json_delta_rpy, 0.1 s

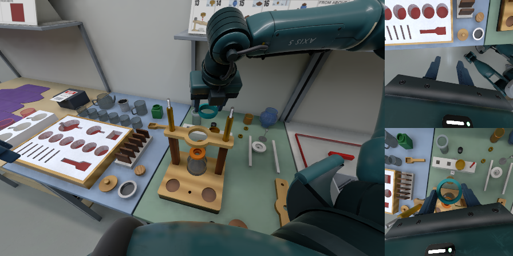R 411 -214 1034, 40 -12 -91, -31 -95 -1, 58. L 442 258 1027, 11 -16 -98, -82 -57 0, 40. Base. Head -23 42. Camera 106 -33 1270, 68 -29 -67, -39 -92 0

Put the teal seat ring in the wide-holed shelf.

{"right": {"position": {"x": -11.6, "y": 12.4, "z": 6.5}, "rotation": {"roll": 0.0, "pitch": 0.0, "yaw": -1.5}, "grip": 0.44}}
